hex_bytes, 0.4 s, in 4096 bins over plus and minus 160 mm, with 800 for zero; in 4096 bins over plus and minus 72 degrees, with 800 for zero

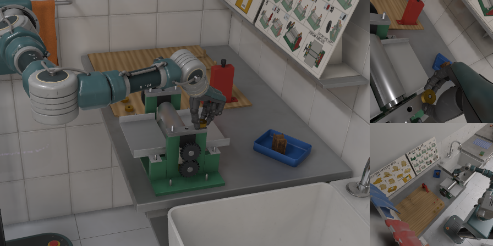R 84 710 1209, -1 100 0, 63 1 77, 21, tips 14 27 124, 24 62 125, 7 63 125, -10 42 56, -22 42 51. Base. Camera 1739, 3 51 86, 100 -6 0

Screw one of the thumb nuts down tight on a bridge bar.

8008008037FD804C06F0A80F8047F480080080080080080080180C7F3800800800800800800
